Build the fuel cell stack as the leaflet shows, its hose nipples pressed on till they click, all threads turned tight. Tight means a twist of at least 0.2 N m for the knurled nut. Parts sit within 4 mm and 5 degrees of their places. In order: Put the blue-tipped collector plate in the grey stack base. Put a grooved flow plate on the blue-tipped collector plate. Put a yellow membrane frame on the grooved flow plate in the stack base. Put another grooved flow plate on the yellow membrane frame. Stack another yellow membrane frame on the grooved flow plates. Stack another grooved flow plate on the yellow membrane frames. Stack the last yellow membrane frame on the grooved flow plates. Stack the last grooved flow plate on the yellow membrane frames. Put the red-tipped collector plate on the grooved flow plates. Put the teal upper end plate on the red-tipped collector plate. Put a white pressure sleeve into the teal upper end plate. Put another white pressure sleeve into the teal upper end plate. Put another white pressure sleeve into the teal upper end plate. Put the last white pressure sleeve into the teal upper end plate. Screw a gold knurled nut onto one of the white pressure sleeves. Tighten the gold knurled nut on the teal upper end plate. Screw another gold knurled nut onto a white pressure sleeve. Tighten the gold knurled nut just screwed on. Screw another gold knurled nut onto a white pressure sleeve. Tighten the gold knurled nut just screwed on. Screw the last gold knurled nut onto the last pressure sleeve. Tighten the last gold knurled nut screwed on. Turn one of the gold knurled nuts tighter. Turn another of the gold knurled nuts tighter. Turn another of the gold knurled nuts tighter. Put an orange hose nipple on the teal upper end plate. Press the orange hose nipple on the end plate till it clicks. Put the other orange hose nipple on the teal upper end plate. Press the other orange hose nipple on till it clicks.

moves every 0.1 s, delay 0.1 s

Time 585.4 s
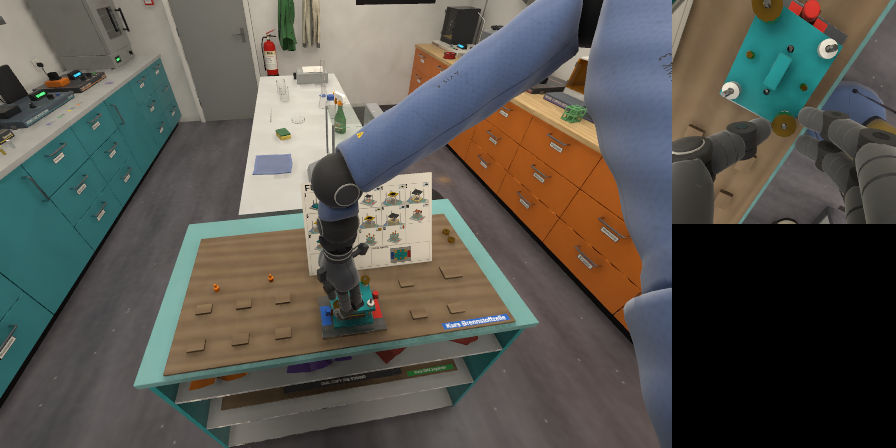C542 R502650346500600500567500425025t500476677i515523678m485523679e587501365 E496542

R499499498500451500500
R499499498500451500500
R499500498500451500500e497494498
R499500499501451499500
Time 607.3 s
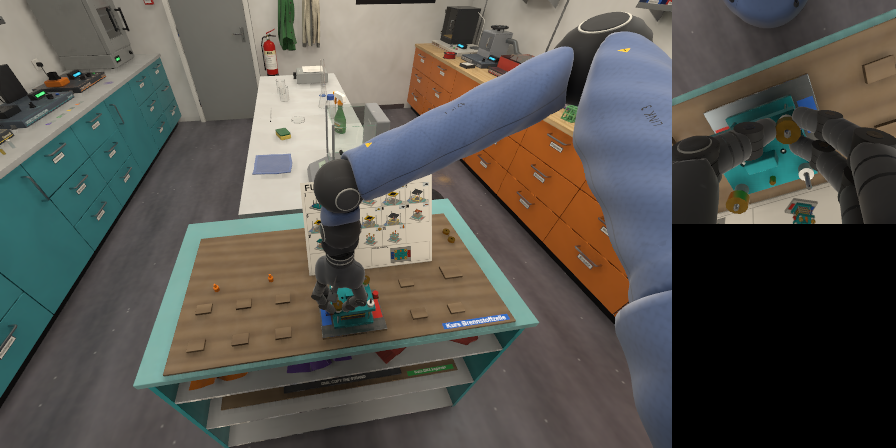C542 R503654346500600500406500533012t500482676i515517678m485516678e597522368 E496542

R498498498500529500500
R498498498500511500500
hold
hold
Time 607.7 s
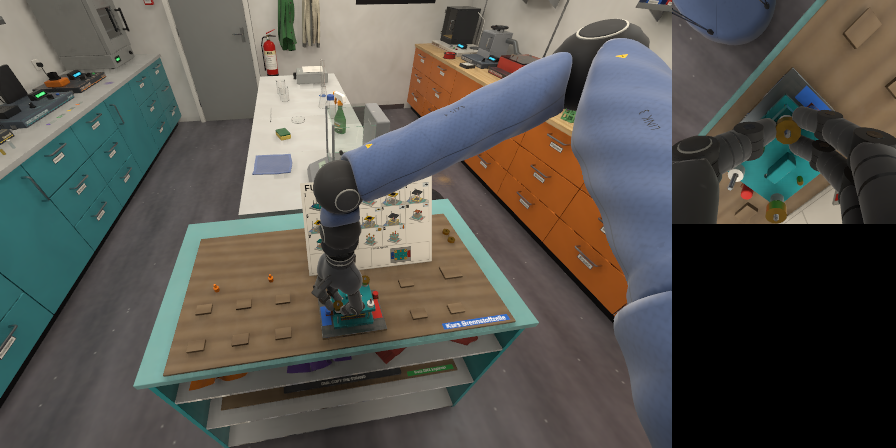C542 R503654346500600500423500564012t500482676i515517678m485516678e597524368 E496542

hold
Rt500514494i500490496m500489496
Rt500505498i500496499m500496499
Rt500499500i500501500m500501500
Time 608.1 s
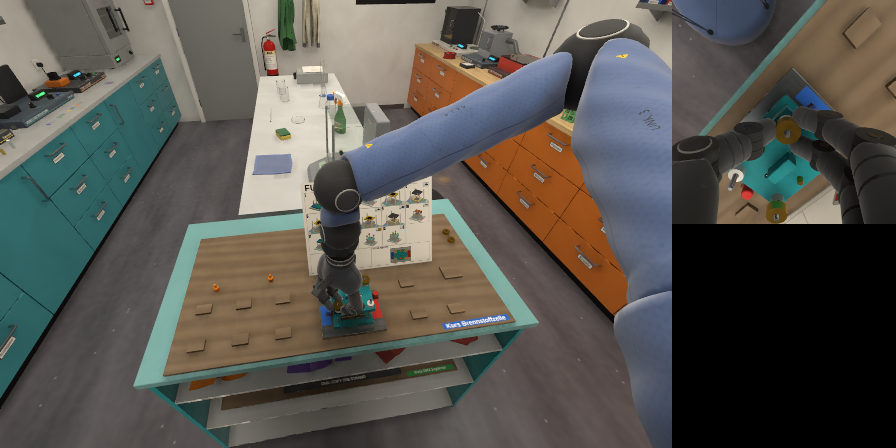C542 R503654346500600500423500564013t500482676i515518678m485517678e598524368 E496542

Rt500498500i500502500m500502500
Rt500497500i500503500m500503500
Rt500496500i500504500m500504500
Rt500495500i500505500m500505500
Rt500497500i500503500
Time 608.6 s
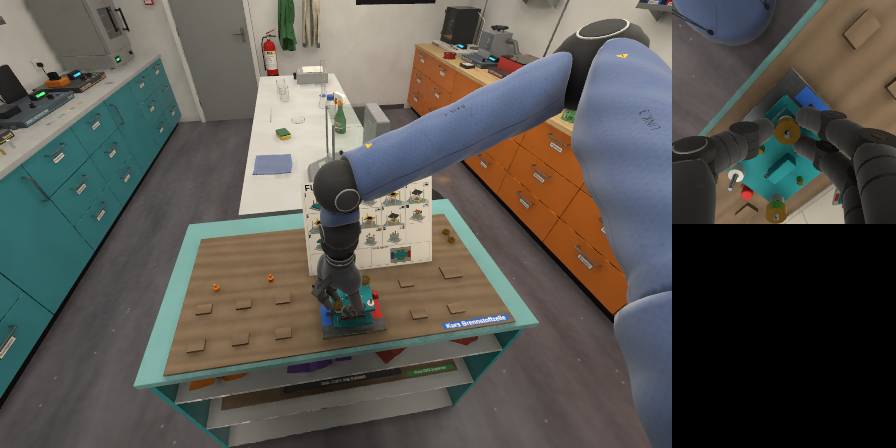C542 R503654346500600500423500564021t500477677i515522678m485521678e597524369 E496542

Ri500501500
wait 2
R499498499
R499495499
R499490499
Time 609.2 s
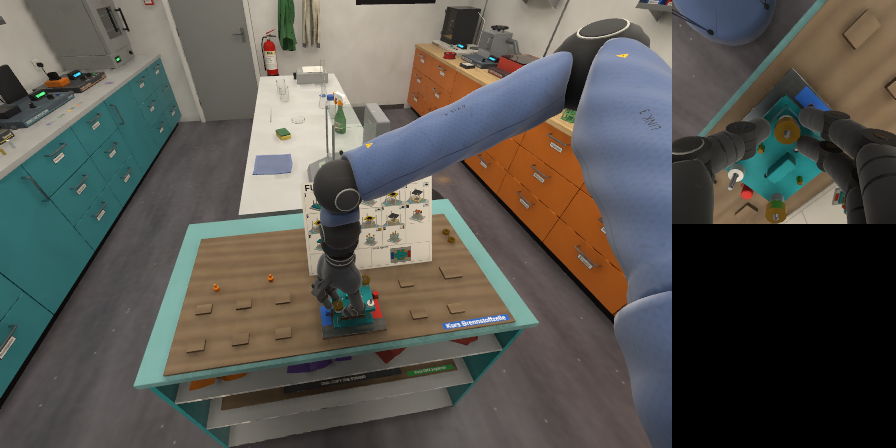C542 R503654346500600500423500564026t500475677i515524678m485524678e598523369 E496542

R500485499
R504478501500495500500
R511473504500488500500e519479488
R525476511500481499500
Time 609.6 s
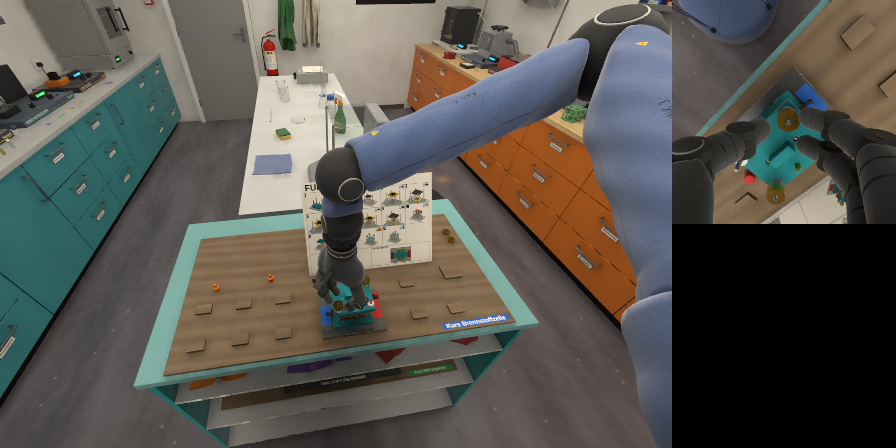C542 R504647346500600500420500560026t500475677i515524678m485524678e600519367 E496542

R538483517500476499500
R545491520500470500500
R547496520500466499500e550498475
R545499520500465499500e544498475
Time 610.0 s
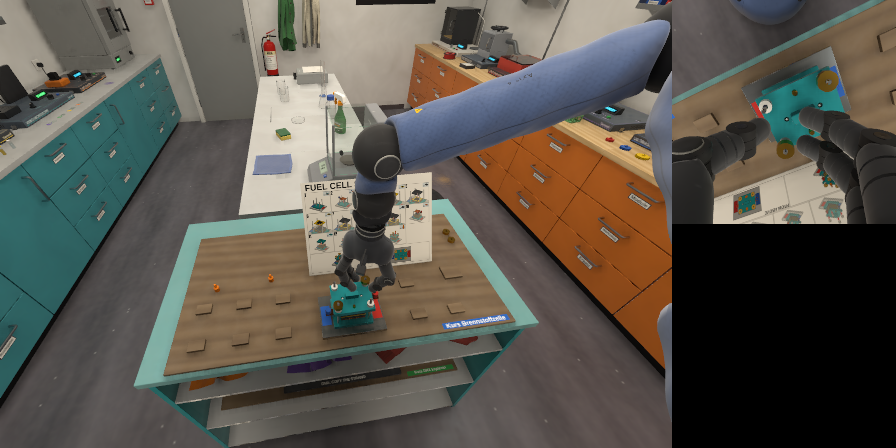C542 R520641354499600500403499525026t500475677i515524678m485524678e617514359 E496542

R543498520501465499500e540500475
R543499519501465499500e540501474
R543498518500465499500
R543499518500465499500
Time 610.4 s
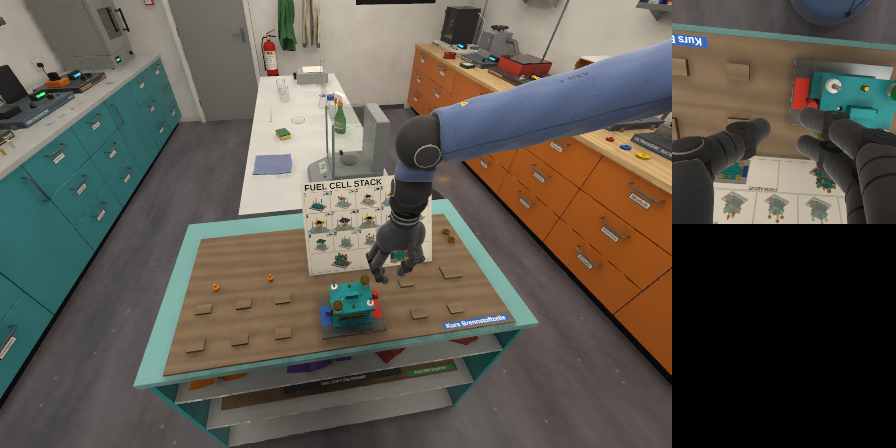C542 R539641363499600500403499474026t500475677i515524678m485524678e635513349 E496542

R544499519501465499500
R544499519501465499500e530500474
R544498519501465498500
R543498519501465498500
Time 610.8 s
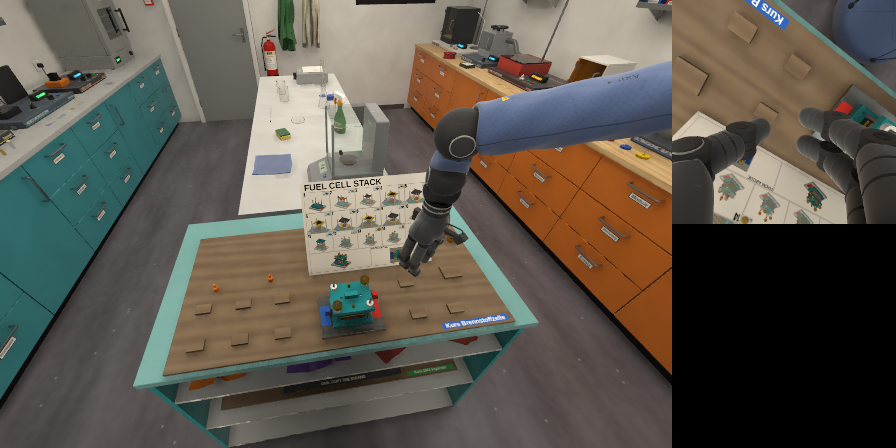C542 R557641372499600500428499430026t500475677i515524678m485524678e649514338 E496542

R543498519500465499500
R543499519500465499500e520503479
R542500521500465499500e516501482
R540500525501465499500e512502486
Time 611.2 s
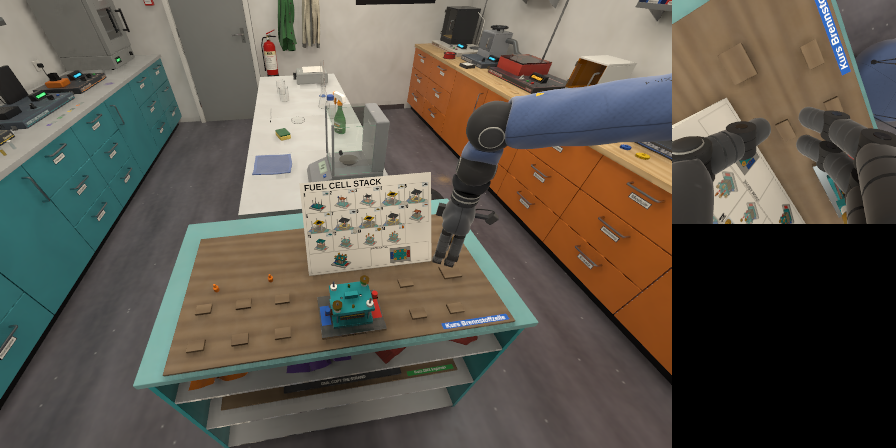C542 R576641381499600499472499404026t500475677i515524678m485524678e659514328 E496542

R536503530501464499500e507503493
R531505535501463499500e499502502
R526508541500463499500e491501511
R521510545501463499500e484501518
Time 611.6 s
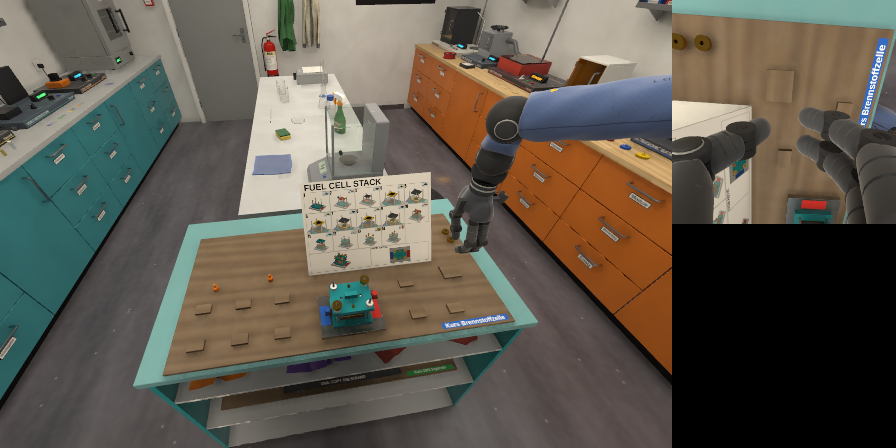C542 R590643396499600499524500403026t500475677i515524678m485524678e662515325 E496542

R517511547501462499500e480499522
R515511548501461499500
R515514547501464499500e479513526
R514517546501469499500e485530524
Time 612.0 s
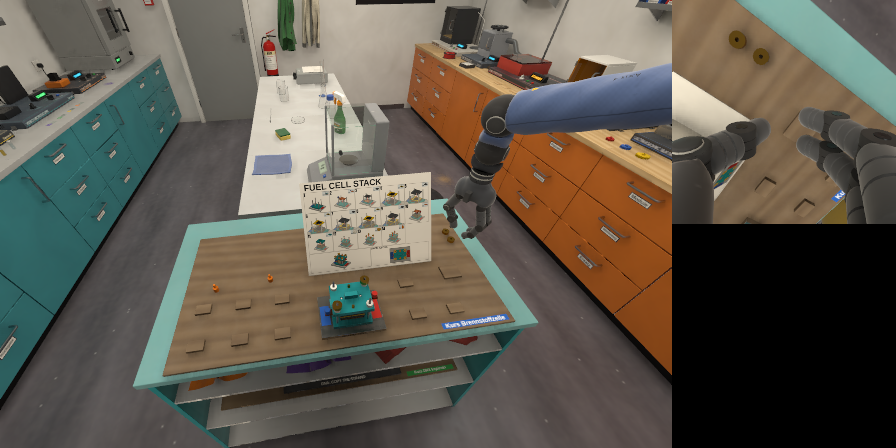C542 R598649416500600499572499430026t500475677i515524678m485524678e654514333 E496542

R512526538501475500500e491544521
R508534528501482500500e492544518
R505537516501489499500e492533514
R500532507
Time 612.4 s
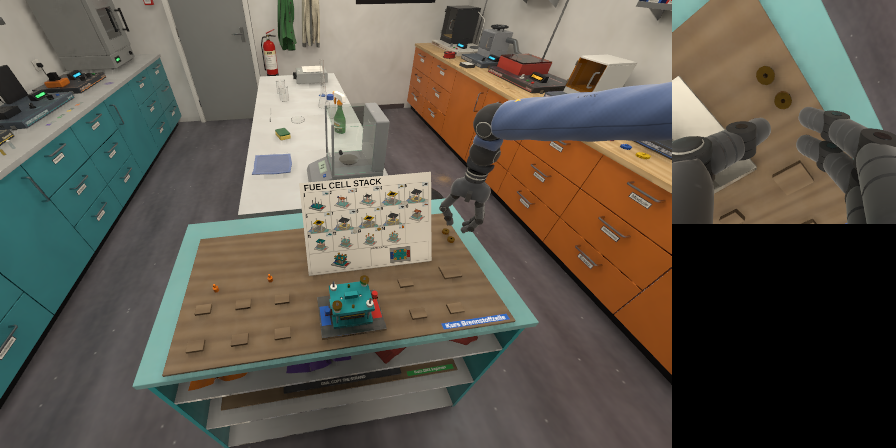C542 R603661431499600498590500457026t500475677i515524678m485524678e648527342 E496542

R497523501502499500500
R497515498
R499508498
R499503499
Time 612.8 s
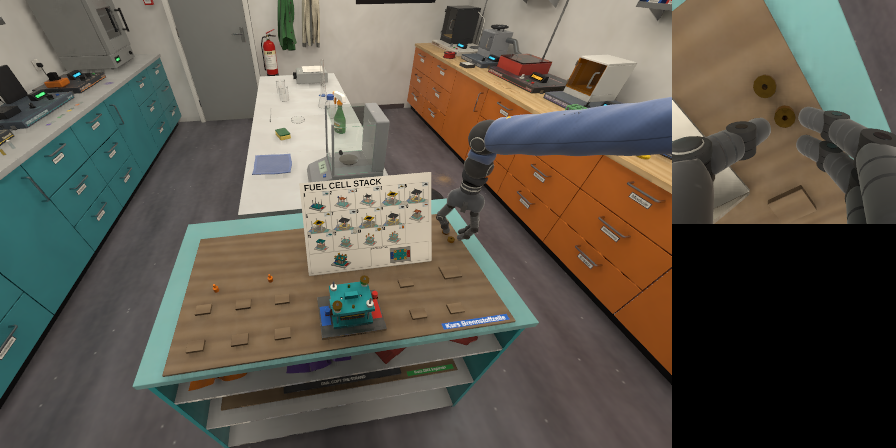C542 R603671432500600500591500459026t500475677i515524678m485524678e647534344 E496542

hold
hold
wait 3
R499497499
hold
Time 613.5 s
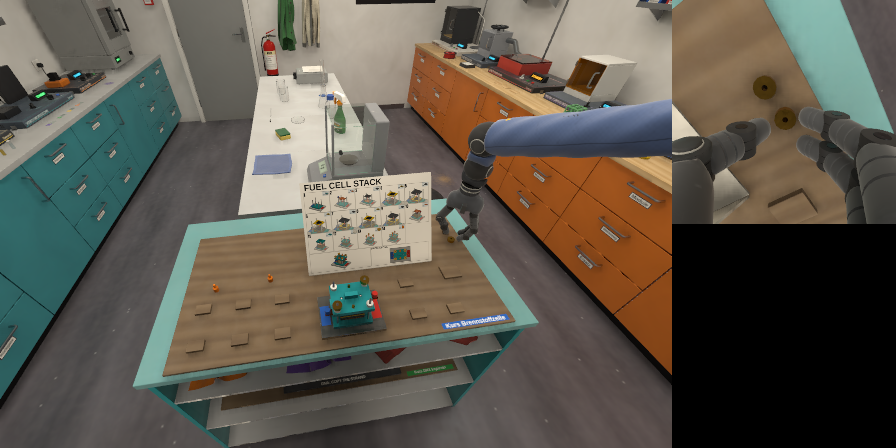C542 R603671432500600500591500459026t500475677i515524678m485524678e647535344 E496542

hold
hold
R499502499t500497500i500502500m500502500
R499507499500500499500
R499511499i500502500
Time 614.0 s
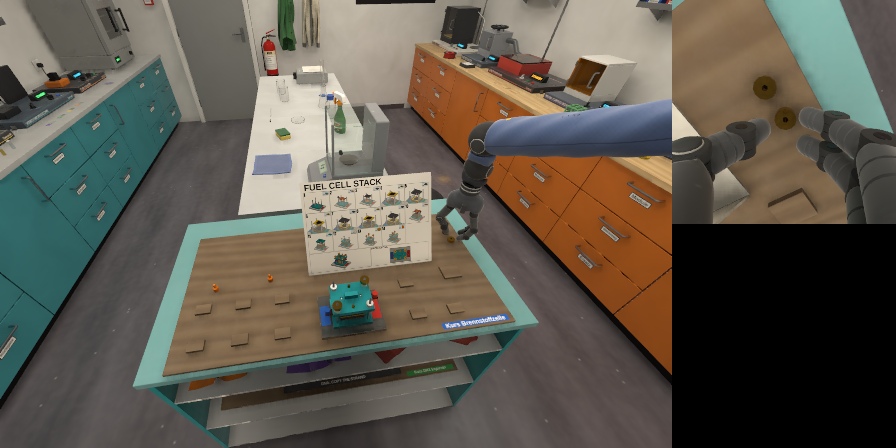C542 R603671432500600500591500459027t500475677i515524678m485524678e647535345 E496542

R499512499
R499511498
R499507498
R499502499
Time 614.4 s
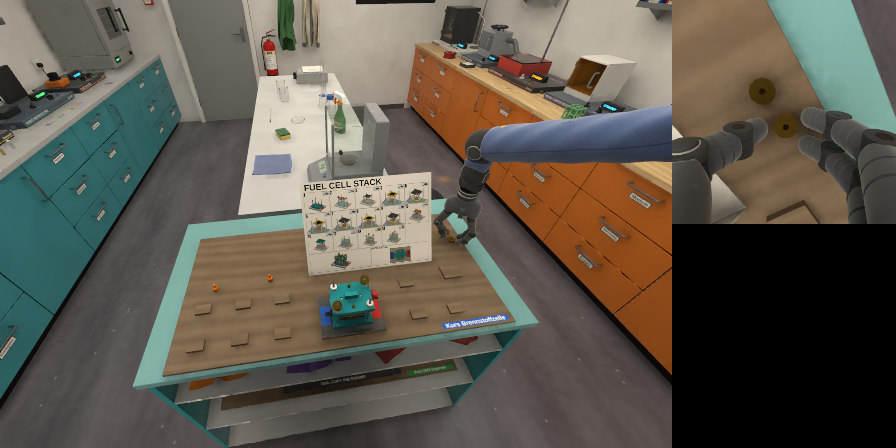C542 R603677432500600500591500459031t500472677i515526678m485526678e646538346 E496542

hold
hold
hold
R499499499t500506500i500494500m500494500
hold
